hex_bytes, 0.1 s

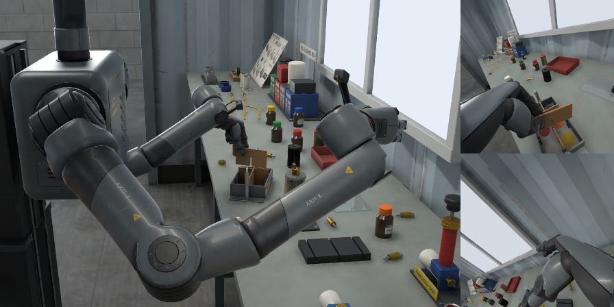R 260 288 1050, -13 22 97, 99 7 12, 96, tips 17 -13 122, 29 106 123, 6 107 125, -18 107 121. L 39 551 1623, 33 94 -10, -27 0 -96, 0, tips 16 -37 123, 24 -51 125, 6 -52 124, -14 -42 56. Base. Camera 692, 0 33 94, 100 0 0

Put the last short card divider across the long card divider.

8008008008008008000008008008008008008008008008008008008007E97FF83180B8017D2FF8800800800800800800800800800800800800800800800
